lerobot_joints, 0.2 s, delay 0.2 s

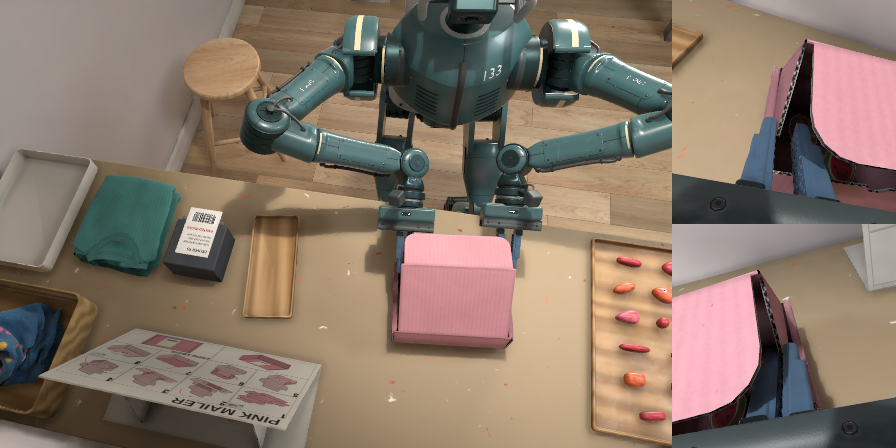R joints 111 31 -115 130 -151 86 115, 498 -96 116, 91 -1 -41, -3 -100 -4, 2. L joints 122 31 -124 135 -145 78 118, 480 107 118, 89 -2 -45, -1 -100 2, 15. Torso joints 246. Base. Camera 892 -121 1114, -43 -11 -90, -10 99 -7
{"right_j1.pos": 111.3, "right_j2.pos": 30.8, "right_j3.pos": -115.4, "right_j4.pos": 130.4, "right_j5.pos": -150.5, "right_j6.pos": 85.6, "right_j7.pos": 115.0, "right_grip.pos": 2, "left_j1.pos": 122.1, "left_j2.pos": 31.3, "left_j3.pos": -123.6, "left_j4.pos": 134.9, "left_j5.pos": -145.4, "left_j6.pos": 78.4, "left_j7.pos": 118.2, "left_grip.pos": 13, "t1.pos": 245.5, "forward.pos": 0.0, "left.pos": 0.0, "turn_left.pos": 0.0}

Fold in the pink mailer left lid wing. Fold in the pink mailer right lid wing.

{"right_j1.pos": 111.2, "right_j2.pos": 30.7, "right_j3.pos": -115.5, "right_j4.pos": 130.2, "right_j5.pos": -150.6, "right_j6.pos": 86.0, "right_j7.pos": 115.2, "right_grip.pos": 0, "left_j1.pos": 138.2, "left_j2.pos": 52.4, "left_j3.pos": -132.7, "left_j4.pos": 133.5, "left_j5.pos": -123.0, "left_j6.pos": 44.6, "left_j7.pos": 75.6, "left_grip.pos": 50, "t1.pos": 245.3, "forward.pos": 0.0, "left.pos": 0.1, "turn_left.pos": 0.0}
